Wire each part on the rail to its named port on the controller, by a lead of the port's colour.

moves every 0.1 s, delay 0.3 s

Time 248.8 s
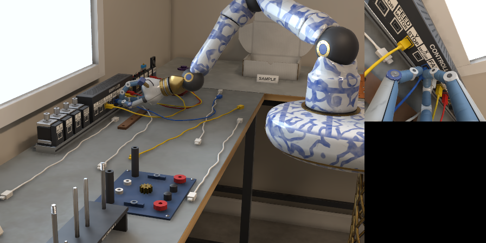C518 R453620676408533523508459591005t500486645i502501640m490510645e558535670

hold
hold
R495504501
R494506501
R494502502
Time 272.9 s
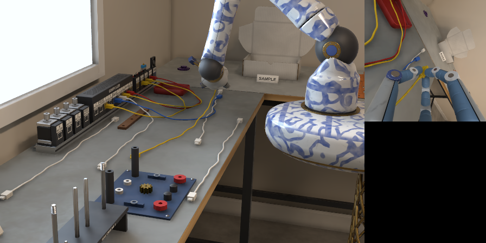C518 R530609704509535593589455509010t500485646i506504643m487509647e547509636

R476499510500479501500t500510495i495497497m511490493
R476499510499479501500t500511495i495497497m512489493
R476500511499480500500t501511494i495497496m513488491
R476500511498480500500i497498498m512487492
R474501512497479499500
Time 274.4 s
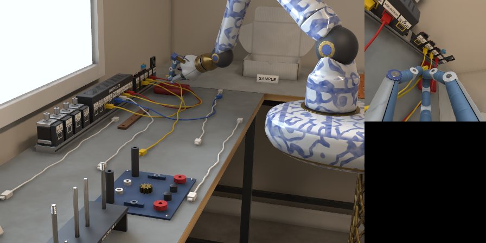C518 R492610718434541563547458578005t500486645i501501640m488510646e557510652

R483504507497490496500
R484505507497490496500i498499499m511485491
R485506506497489496500
R485509505497488495500
R485514503496486493500
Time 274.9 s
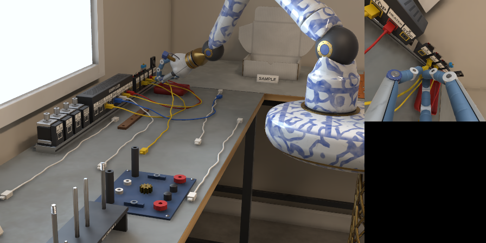C518 R481612723427549548530459586005t500486645i501501640m488509646e560514659

R487514503496485494500
R493509505498488496500
R497504506500493499500e522523521
Rt501510495i501500500m510486492e507511508
Rt500508496i504502502m507488494
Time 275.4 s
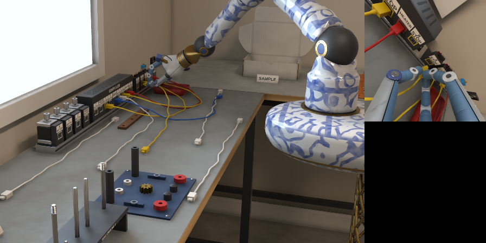C518 R473618725424559526504464593005t500486645i501500640m488509646e574529676

hold
Rt501507497i502502502m505489496
Rt500505498i503502502m503492497
hold
hold
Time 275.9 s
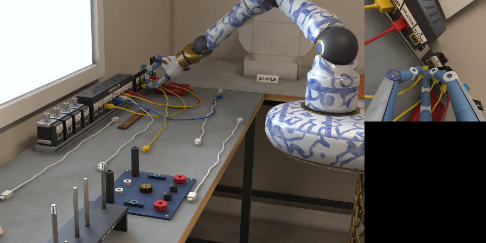C518 R472619726423559523500463593007t500485645i504502641m487509646e576532678

R498500501503498502500e504506504
R495500502506496504500
R494500502506497503500
R493499501505499501500
R494499500m506493496
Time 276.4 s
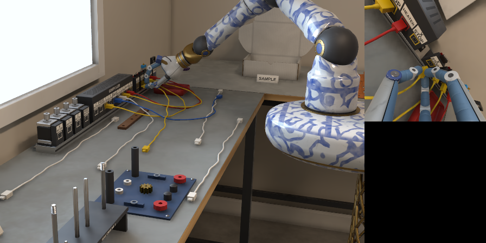C518 R472619726422558523499462593010t500485646i506503643m486508647e577533679

R496499501
R498500502
R499501502
R499501501497500501500e501504502
R499501501496500501500e502505503
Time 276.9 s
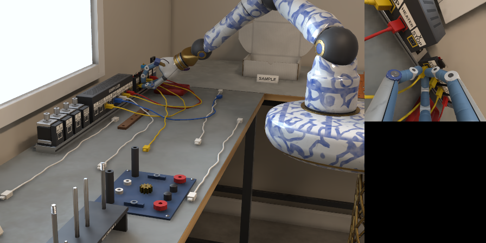C518 R469619726420555525498456590010t500485646i506503643m486508646e575534679

R498500499502500500500e499500500
R498498498508500498500e488491492
R498500498504500498500t500507497i499499499m508493495
R499500501499500500500t500508496i497498498m510492494
R500500503497500501500t500509496i495498497m512492494
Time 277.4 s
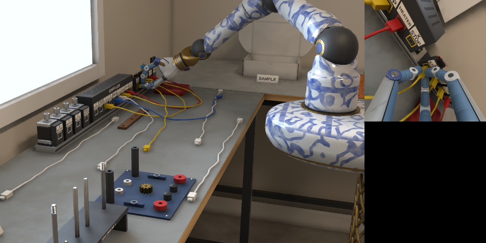C518 R469619727420555524498457590010t500485646i506503643m486508646e575536680

Rt500510495i495497497m512491493
Rt500511495i495497497m513489492
R499500500t500512495m512488492
Rm512487492
hold
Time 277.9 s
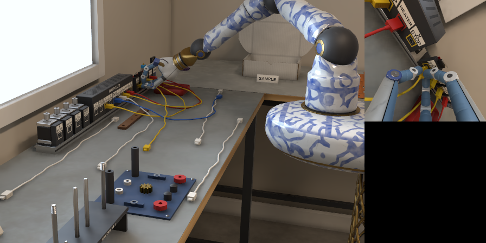C518 R469619727420555525497456590005t500485645i502501640m488509646e577537681

Re498499499
R499501500496500501500e503505503
R499502501493500503500e501504501
R499502502491500503500
R498501501491500502500
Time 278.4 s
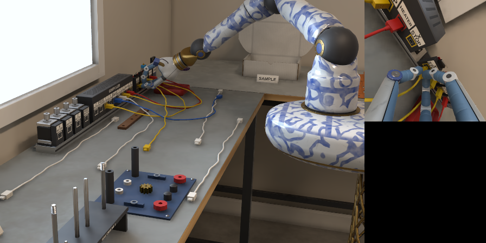C518 R469619727420555525497456590004t500486646i501500640m488509646e578538681

R498498500494500501500
R498497500499500500500
R498499499505500499500
R497506495508500498500e521518514
R497507496509500497500e539543525
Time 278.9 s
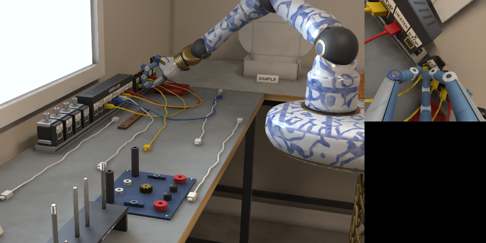C518 R469619727418555518499468595004t500486646i501500640m488509646e573536679

R498499499e535538520
R499493503e516515507
R499496501498500502500t500512494i499499500m512487492e505505502
R499500501495500502500e507511503
R499501501495499502500e506512503
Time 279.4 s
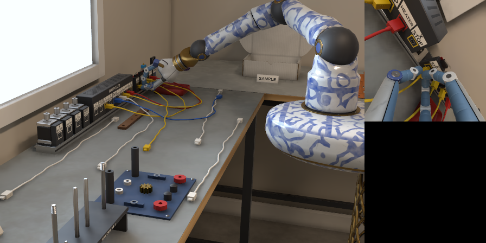C518 R468619727420556524498458591004t500485646i500500639m487509646e586547686

R499501500498499501500e503508502
Re501504501
hold
hold
hold
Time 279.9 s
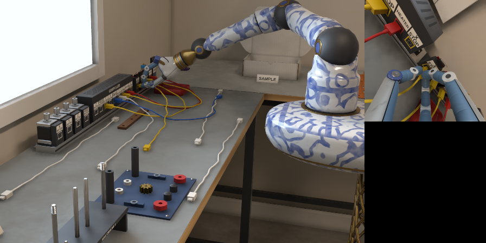C518 R468619727419555521499462593004t500485646i500500639m487509646e588550687

R499501499501500507500t500514493i499498499m513486491
R500502499503500514500t500514492i498498498m514485490
R501501499504500517500
R501501499503501517500t500514492
R500503500497501513500e505517503
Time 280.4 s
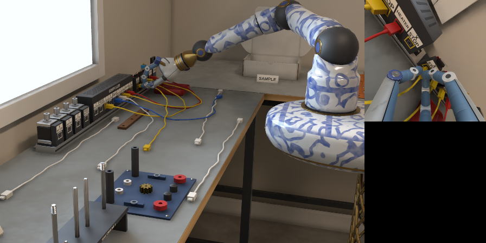C518 R469619727416550522501461592004t500486646i500500639m487509646e588551687

R499504501493500507500t500514493i496498497m518488489
R498500501
R497496500502500500500
R496499499510500498500
R495503498515500496500
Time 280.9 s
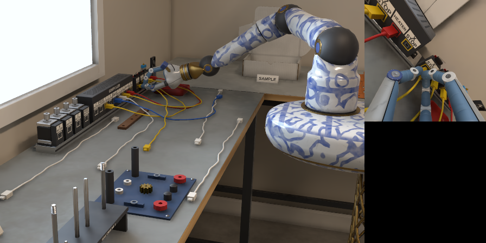C518 R469620727408532522510465593004t500486645i500499639m488509646e589554687

R495501499
R495497500501500500500
R496499501493500502500
R496503502490500503500
R496502501494500502500
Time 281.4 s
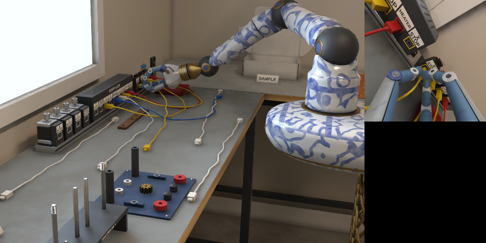C518 R468619727409533526508452587003t500486645i500500639m489510646e585550686

R496499500501500500500
hold
R496499500
hold
hold
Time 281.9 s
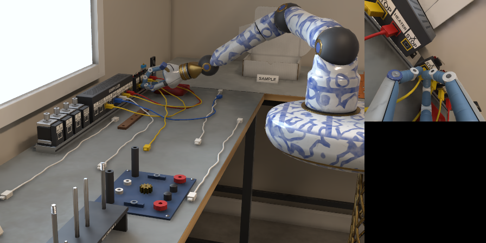C518 R468619727409533524509458590003t500486645i500500639m489510646e588552687

hold
R496503500495500502500
R496504501492500503500
R496502502e507518503
R495499500501499500500e501507501
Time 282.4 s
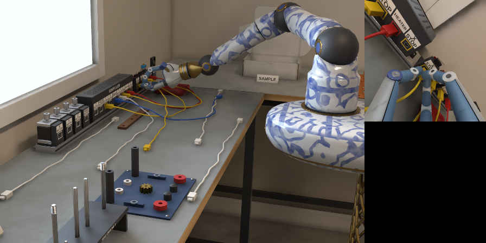C518 R468619727408532524510461591003t500486645i500500639m489510645e588554687

R494499499507499498500e492494498
R494501499510500498500e487488496
R495503498511500497500
R495504499510500497500
R495501500504500499500
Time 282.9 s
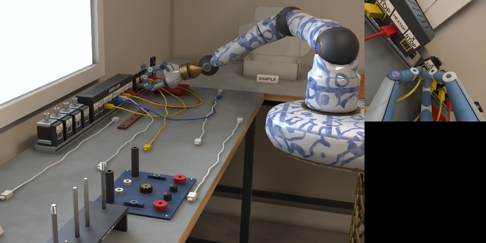C518 R468619727408532524509459591003t500486645i500500639m489510645e590556688

R495497500498500501500
R495498500494500502500
R495500501494500502500
R496501501496500501500
hold
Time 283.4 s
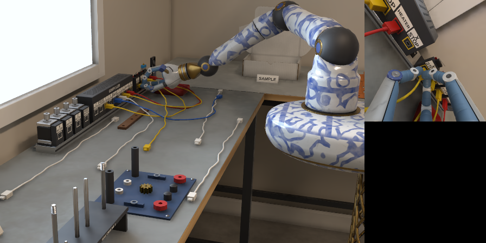C518 R468619727409532526509454588003t500487645i500500639m489510645e587552687

hold
R495504501493499503500
R494507502487499504500e510530505
R495504503
R494498500500500500500
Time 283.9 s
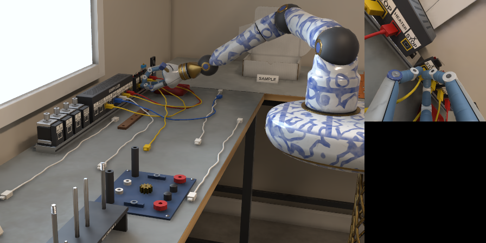C518 R468619727408532523509460591003t500487645i500500639m490511645e590557688

R493499499507500499500e493494498
R494503498510500498500e486488497
R494505498511500497500e484486496
R494505499510500497500
R494502500504500498500
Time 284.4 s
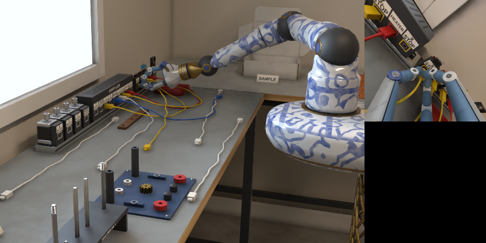C518 R468619728408532523510462592003t500487645i501500639m491511645e591560688

R494498500498500500500
R494498500494500502500
R494501501494500502500
R495502501496500501500
hold
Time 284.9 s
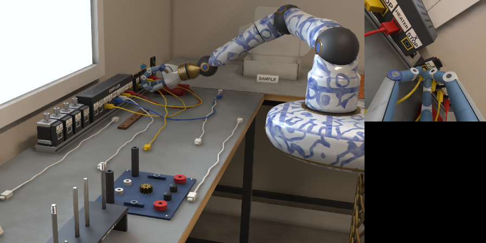C518 R467619727409532525509455589003t500487645i501500639m490511645e588554687

hold
R494504500497499501500
R494506500495499502500
R494504501
R493499500
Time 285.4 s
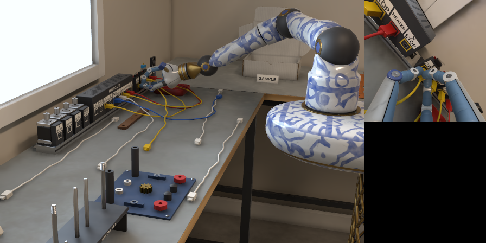C518 R467619727408532523510461592003t500487645i501500639m491511645e591559688

R493501500
R494505500500500500500
R495503499
R495499499
hold
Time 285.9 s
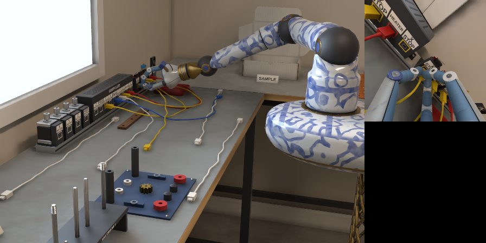C518 R467620728408532522510464593003t500487645i501500639m491511645e592562688

hold
hold
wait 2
R494504500
R493506500
R493503500
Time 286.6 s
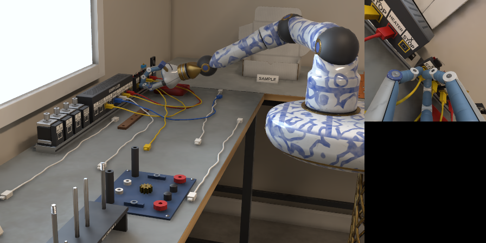C518 R467619728408532522510464593003t500487645i501500639m491511645e592562688

R493500500
R493502500
R493505500
R494504500
R494502500500500499500
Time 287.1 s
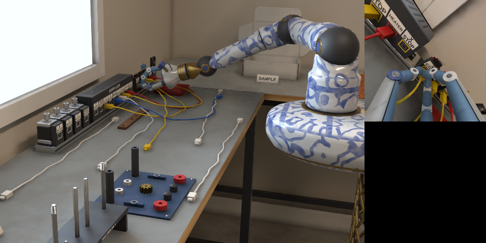C518 R467620728408532522510464593003t500487645i501500639m491511645e591562688

R496501499498500494500e498496500
R498500498497500488500
R499500499496500484500
R500500498496499484500e503512501
R501500498497499490500
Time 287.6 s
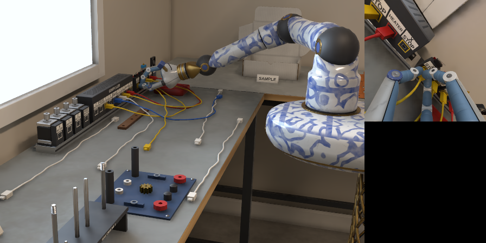C518 R467620728410537522508466593004t500487645i502500640m492511645e591560688

Rt500511495i494497497m512486492
Rt500513493i492496495m514485490
R501502498499500499500
hold
hold
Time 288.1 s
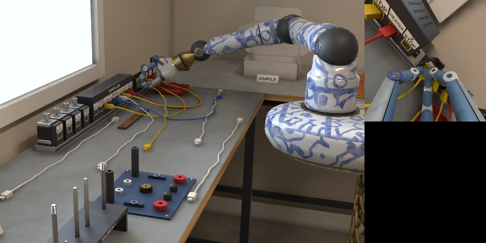C518 R467619728417553519503469595005t500487646i503501641m492512645e591562688

R500501499t500510495i494497496m511490493
R500500499t500503499i498499499m504496498
Rt500499500i501500500m499500500
Rt500499500i502501500m498500500
R501500499t500498500i502501500m498500500
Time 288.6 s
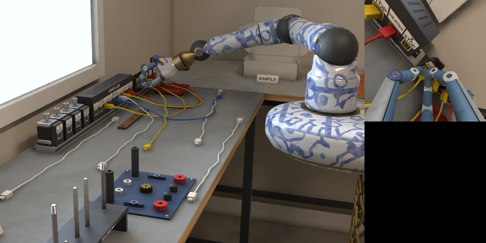C518 R467619728417553519503469595005t500487646i502501641m492513645e591562688

R502499499t500498500i503502501m498500500
R503498499t500495500i507504502m495500500
R504497498i510506503m493499500
R508495497i510506504m493497501
R512491497t500498501i508505504e513487501
R516484495501500500500e517481501
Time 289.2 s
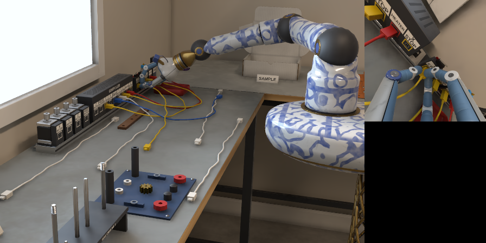C518 R467619727418553519502470595012t500483646i506503642m489514646e592561688

R518479492502499499500i503502501m499499500
R521473489504499499500m500499500
R523470486505499498500
R523468483506499498500
R521470484506499498500
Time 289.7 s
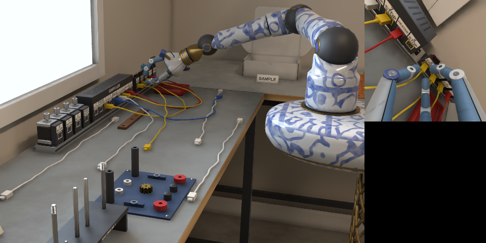C518 R474613725418553520502468595025t500479647i517510646m482511646e598552689

R516477488504499499500
R510485492502499499500
R505493496501499499500
hold
hold
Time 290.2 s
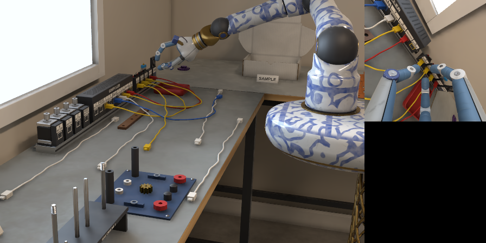C518 R485597717419554524500459591026t500479647i518510646m482511646e611535685

hold
R498500499500499500500
R494503493501497500500
R486508482502493500500e488502501
R477514469502488501500e476498499
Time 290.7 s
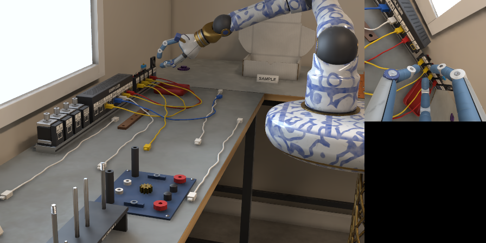C518 R486596717419554524499458591026t500479647i518510646m482511646e611534684

R469518456502483501500e465492496
R465521443503478501500e455489492
R466522432504474501500
R471523423504470500500
R478521417503468500500
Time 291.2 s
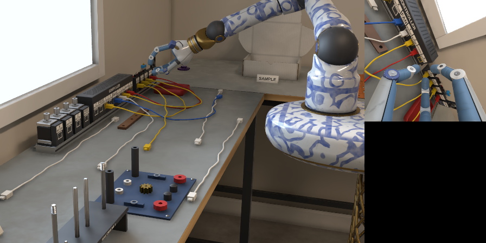C518 R475602702415553509481455587026t500479647i518510646m482511646e597532683

R487517413502465500500e441481467
R498512414502463499500e441479459
R507505420502463498500e447478454
R515498426501464497500e453480451
R520492436500467496500e461481450
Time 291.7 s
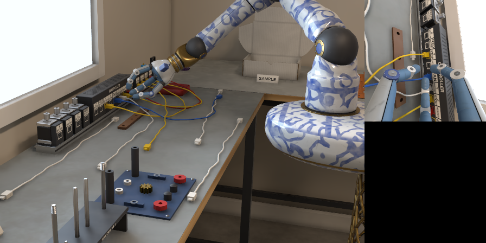C518 R463612664420552469442450565026t500479647i518510646m482511646e573526674

R523486445500469496500e468483451
R524482454500472495500e476485454
R523480463500476495500e482487459
R520481471499481496500e487490465
R515483479499485497500e491493473
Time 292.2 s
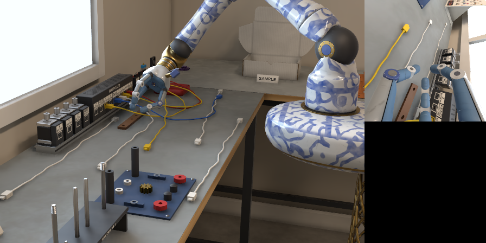C518 R471611626454556431414453519026t500479647i518510646m482511646e551516651

R511487486499490497500e495495481
R506492493500494498500e497497490
R503497497
hold
hold
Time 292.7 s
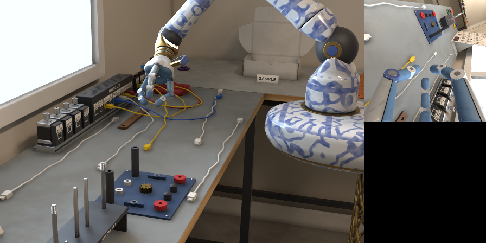C518 R481602611483557420409459490026t500479647i518510646m482511646e545510633

R500501500
R499504499
R499509498
R499517495
R499524493
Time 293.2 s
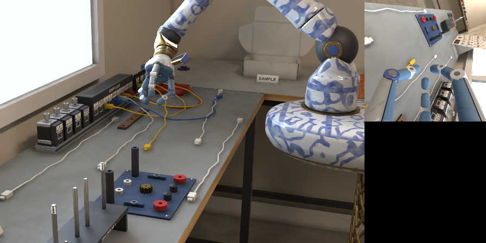C518 R481602611484558420409459489026t500479647i518510646m482511646e544510633

R498528491
R498530490
R498529491
R498526492
R499520494500501500500
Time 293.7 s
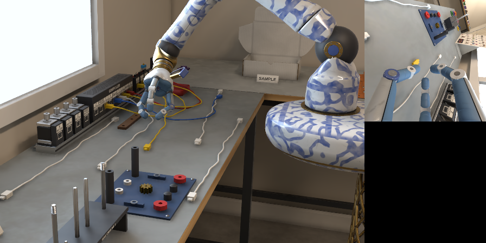C518 R480613607484557420409459489026t500479647i518510646m482511646e540515634

R500513496
R500506498500500500500
hold
hold
hold
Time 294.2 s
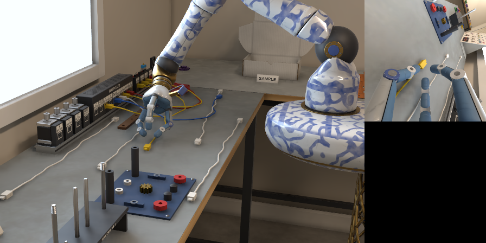C518 R480623604484557420409459489026t500479647i518510646m482511646e536523634

hold
R500501496
R499503491500501500500
R499506485
R499508483500501500500
R499510487
R500510493
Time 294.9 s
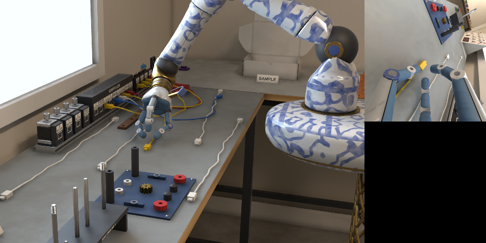C518 R479624602483557420409459490026t500479647i518510646m482511646e535523634

R500509498
R500506499
hold
R499504500
Rt500497501
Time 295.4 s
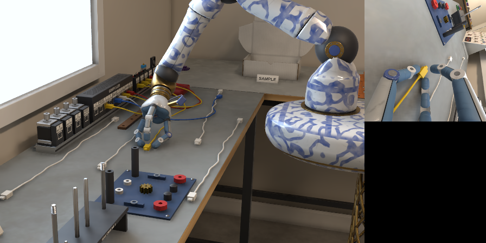C518 R479629597483557420409459490025t500480646i518510646m482511646e533526632

Rt500496501
Rt500500501i498499500m501498500
Rt500502501i496498500m503497500
R499504500
R499504500t500499500i498499499m501498499
R499504500t500501499i495497497m504495497
Rt500504498i492495495m508492495
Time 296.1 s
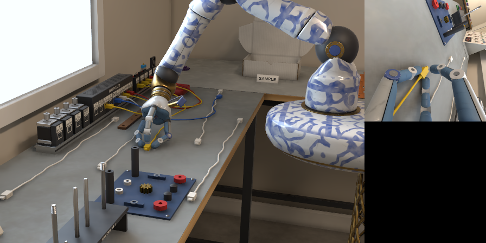C518 R479629597483557420409459490020t500484645i517509646m485511646e533526632

hold
R499500500t500504499i495497498
R499496500m507492496
R499488500
R500480500m505493497
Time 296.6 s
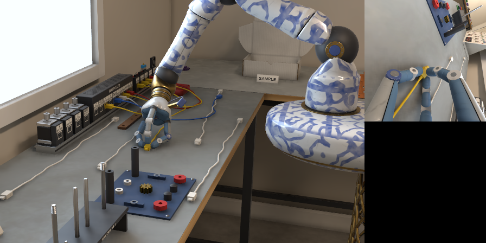C518 R479630597483557419409459490011t500486644i508505642m487510645e533526632

R500477501t500503499i504502502m500495499
R500480500t500502499i505503503m499496500
R500487500
Rm501496499
Rm502497499
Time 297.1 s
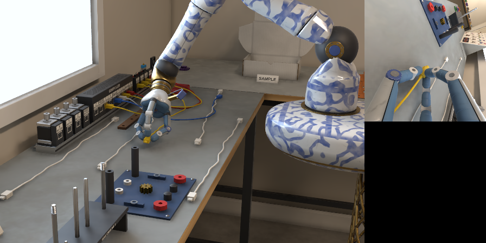C518 R479623597483557420409459491010t500485646i507504642m488510645e535521631

hold
hold
R500499506499503500500t500505499i498499499m505496498
R500497514499506500500t500505498m506495497e507497511
R499493526498511500500i497499498
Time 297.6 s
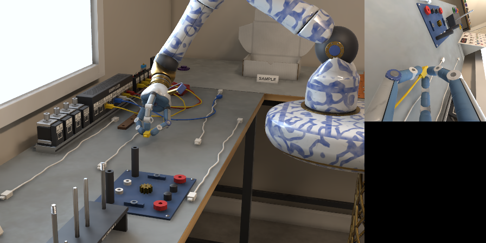C518 R479620597483557420409459490014t500484646i511506645m486509646e536519630

R499491535497515501500t500505498i498499499
R499489541497518501500
R499489544497519501500m505494497
R498489545496519501500
R498490544496519501500
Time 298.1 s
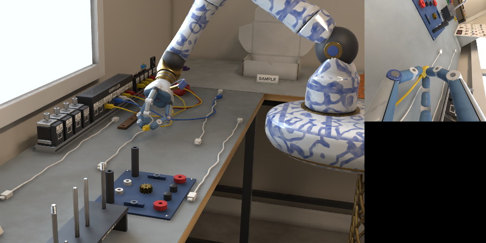C518 R478617606471555422409459505012t500485645i509505643m486510646e540517636

R498492544497520501500
R499495544499520501500
R499498543500520500500
R498499544500520500500
R498499544500520500500
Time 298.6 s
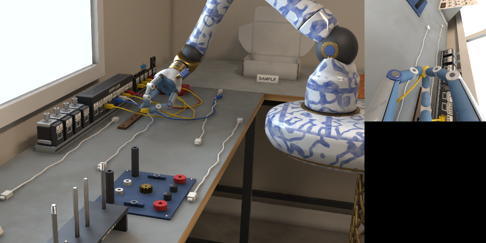C518 R477612630444550433417459538011t500485646i508505643m486510646e549513644

R498500544500520500500
R498500543500520500500t500505498i499499500m506493497
R498500544500520499500t500507497i497498499m508492496
R498500544500519499500t500508496i496498498m509491495
R497500546500519499500t500509496i495497497m510490494
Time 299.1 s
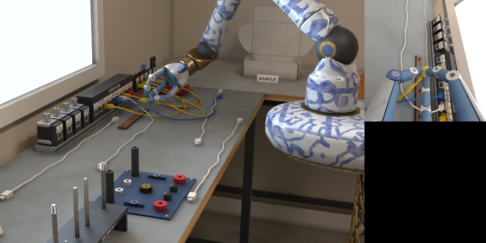C518 R476611653425550457436459565011t500485646i508505643m486510646e554511649

R496501549500519499500t500510495i495497497m511489493
R496502551500518498500t500512494i495497496m513488491
R496502553500517497500i497498498m512488492
R496503553500517496500m511487492
R494505549500517496500
